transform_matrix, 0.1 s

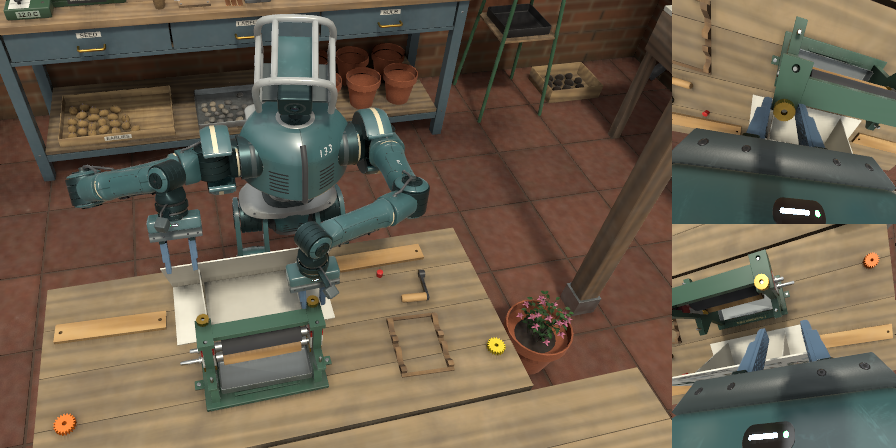R 385 -330 315, 42 -1 -91, -2 -100 0, 46. L 486 -52 238, 1 2 -100, 1 -100 -2, 34. Base. Camera 1287 -257 1372, -66 20 -73, 24 97 5
right matrix: 0.905 -0.019 0.425 0.385 -0.017 -1.000 -0.007 -0.330 0.425 -0.001 -0.905 0.315; gripper: 0.046
left matrix: 1.000 0.014 0.008 0.486 0.014 -1.000 0.019 -0.052 0.009 -0.018 -1.000 0.238; gripper: 0.034
base: 0.000 0.000 0.000

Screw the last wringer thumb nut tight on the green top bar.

right matrix: 0.905 -0.018 0.425 0.385 -0.017 -1.000 -0.007 -0.330 0.425 -0.001 -0.905 0.315
left matrix: 0.927 0.375 0.010 0.486 0.375 -0.927 0.015 -0.053 0.015 -0.010 -1.000 0.239
